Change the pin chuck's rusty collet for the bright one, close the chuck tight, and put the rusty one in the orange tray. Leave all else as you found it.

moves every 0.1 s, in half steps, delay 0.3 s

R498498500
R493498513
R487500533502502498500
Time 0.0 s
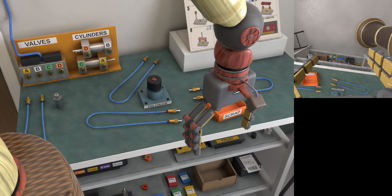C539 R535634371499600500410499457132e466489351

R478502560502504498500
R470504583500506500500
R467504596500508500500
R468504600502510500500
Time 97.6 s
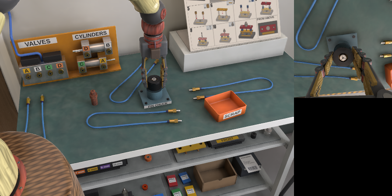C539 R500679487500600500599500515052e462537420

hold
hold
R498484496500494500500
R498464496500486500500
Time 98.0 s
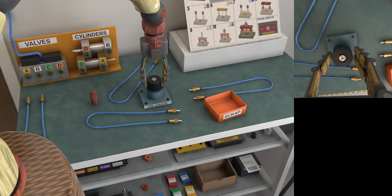C539 R501679487500600500599500513064e462537420

R485444495500468498472
R463436492500442498500
R439448490500420500500
R418472488500408500500
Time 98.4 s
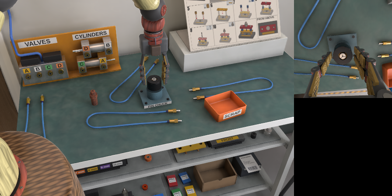C539 R500675487500600500598500520064e462535419

R408492487498402500500
R408500489498400500500
R415500490500400500500
R416500486500400500500
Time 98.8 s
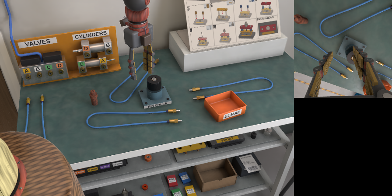C539 R486667485501600500568499573054e454524417

R414498486500400500500
R408500485498398502500
R404506487498402502500
R404512489500410500500
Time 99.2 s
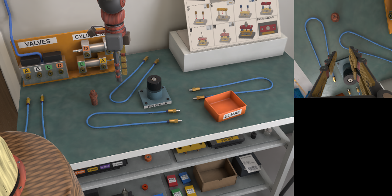C539 R470667484501600500509499600036e444520416

R420524488500428500500
R449534491500450500500
R477528494500472502500
hold
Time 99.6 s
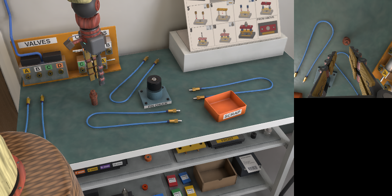C539 R447670481501600500435500576036e433518417

R500498498
hold
hold
R498514498
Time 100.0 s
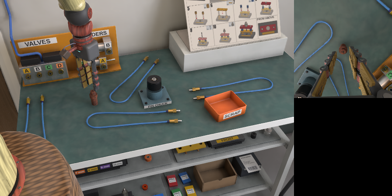C539 R443675481500600500423500563036e430521419

R500532500
R500536498
R500526498
R500512496
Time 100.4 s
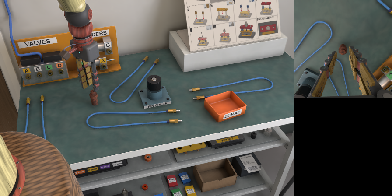C539 R442676481500600500423500564036e430522420

hold
hold
R500496498500500500464
hold
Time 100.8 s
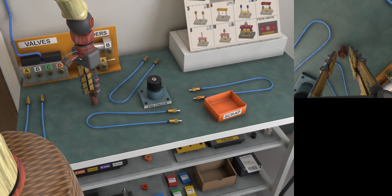C539 R443683481500600500423500564036e431526422

hold
hold
hold
hold
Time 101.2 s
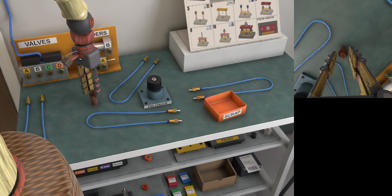C539 R443683481500600500423500564036e431527423

hold
hold
hold
hold
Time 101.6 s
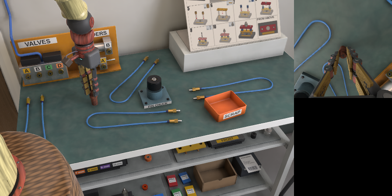C539 R443683481500600500423500564017e431526423

hold
hold
R500492498
R500476498
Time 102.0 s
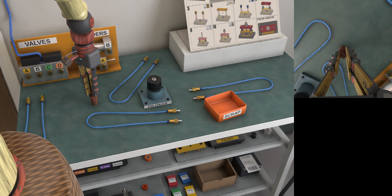C539 R443683481500600500423500564016e431526423

R498452498
R498420496
R501398494
R521392494500502500500
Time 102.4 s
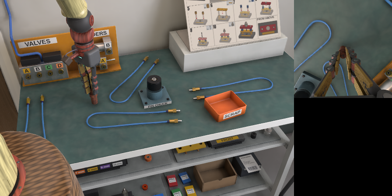C539 R443680481500600500423500564016e431525422

R547406491
R579438490500502500500
R601472488500504500500
R611490487
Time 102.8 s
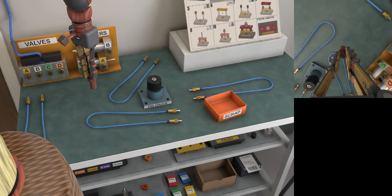C539 R446660480500600501423500564016e430512414

R611494485500502498500
R609494483500504498500
R607494483
R609494483500502498500
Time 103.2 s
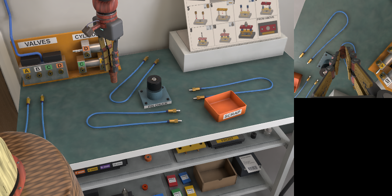C539 R467655478499600500425499566016e440509409

R609496483500504498500
R609496485
R609496485500504498500
R611494485
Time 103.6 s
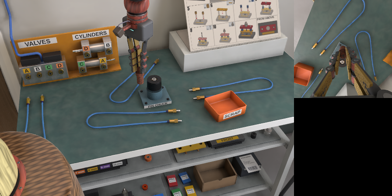C539 R491655475499600500426499567016e453513408

R609494483502504498500
R609494483
R609494485500502498500
R609496485500502498500
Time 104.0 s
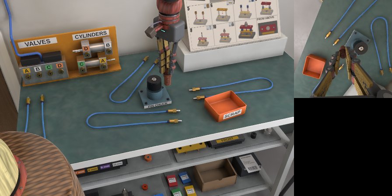C539 R515655472499600500428500569016e465518406

R609496485500504498500
R609498483
R605504484502502498500
R591530485502502498500
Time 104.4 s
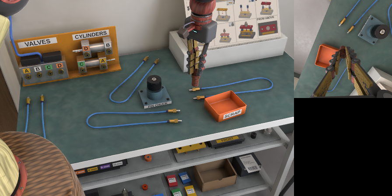C539 R539655469499600500429500571016e477527405

R573554489
R541564492500502498500
R514554499
R498528498
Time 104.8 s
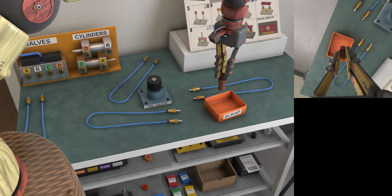C539 R559658467499600500431499572016e490540404

R496504496502500498500
hold
hold
R500496498
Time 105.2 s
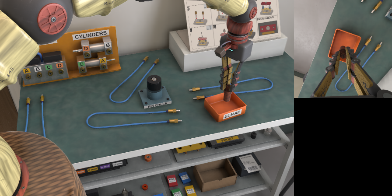C539 R565670466500600500431500573016e494551405

hold
hold
R498494498
R498494498
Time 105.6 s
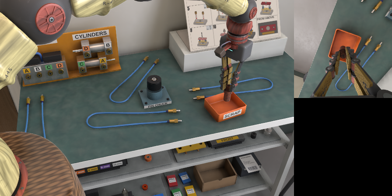C539 R565670466500600500431500573016e494551405

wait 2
R498514498
R498532498
R498546496
R500542498
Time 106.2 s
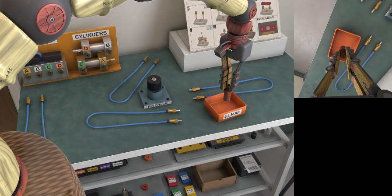C539 R565670466500600500431500573016e494551405

R498532496
R498516496
R498504496
hold
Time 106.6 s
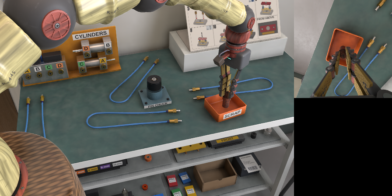C539 R565679467500600500431500573016e495558406

R498496496
hold
hold
hold
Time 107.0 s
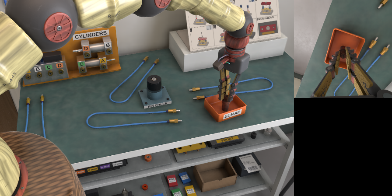C539 R565682467500600500431500573016e495560406

R498496496500500500510
hold
hold
hold
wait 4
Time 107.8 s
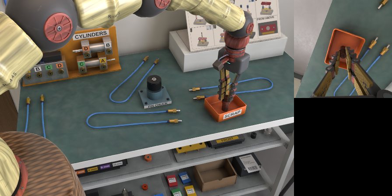C539 R565682467500600500431500573017e495560406

R498496498500500500504
hold
hold
R500494496
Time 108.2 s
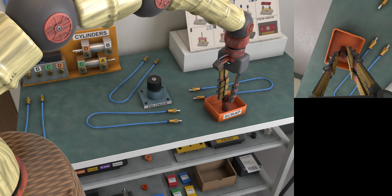C539 R565682466500600500431500573026e495560406

R500482496502500500540
R498462496
R498434496
R498410496
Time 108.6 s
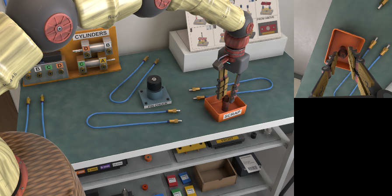C539 R565682467500600500431500573030e495560406

R500408496
R498424496498500500500
R498454496
R500478498
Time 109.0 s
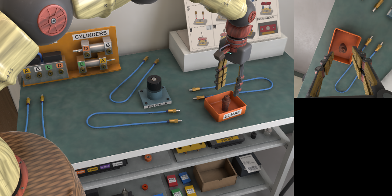C539 R565670467500600501431500573057e494551405

hold
hold
R498494496
hold
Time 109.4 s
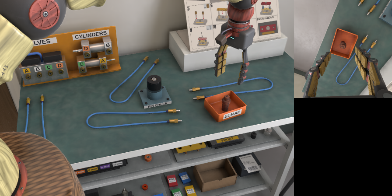C539 R565659466500600500431500573070e492545404

hold
R495494494
hold
hold
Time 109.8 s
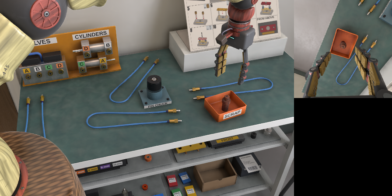C539 R565659466500600500431500573070e492544404

hold
hold
hold
hold
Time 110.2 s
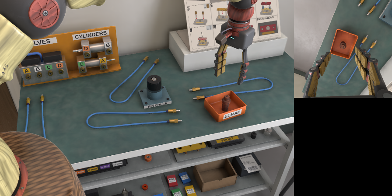C539 R564659466500600500431500573070e492544404

hold
hold
hold
hold
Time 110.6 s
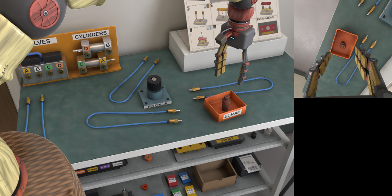C539 R564659466500600500431500573070e492544404

hold
hold
hold
hold
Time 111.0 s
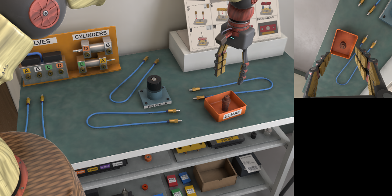C539 R564659466500600500431500573070e492544404

done
